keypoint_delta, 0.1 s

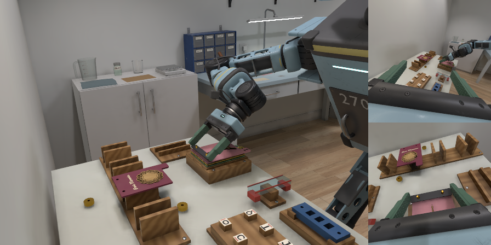R 28 376 794, -72 60 -34, -42 0 91, 99. L 322 166 394, -79 13 59, 61 17 77, 110. Base. Camera 451, -2 35 94, 100 6 0

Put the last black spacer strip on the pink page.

R499502499495500509504500491 L500500500 B500500500
